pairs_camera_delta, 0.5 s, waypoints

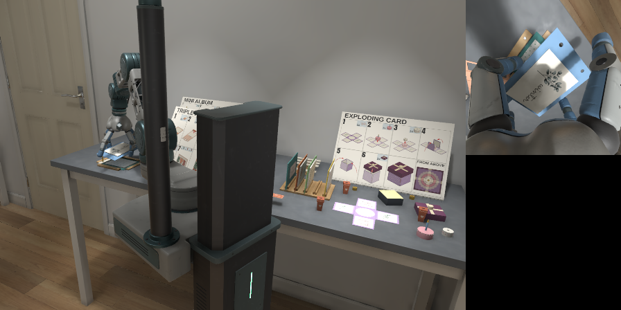R -506 -27 1488, -11 92 37, -88 -26 39, 107, tips 0 -63 158, 111 0 148, 0 63 158, -112 0 148. Base. Camera 557, 3 -94 -33

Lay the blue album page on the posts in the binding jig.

position x=+12 y=+5 z=-1 rotation rx=-6.2 ry=+59.3 rz=+19.5 grip=-15 thumb thumb_x=+0 thumb_y=+3 thumb_z=+0 index index_x=+0 index_y=+0 index_z=+0 middle middle_x=+0 middle_y=-4 middle_z=+0 ring ring_x=+0 ring_y=+0 ring_z=+0 | base forward=+0 left=+0 turn_left=+0.0
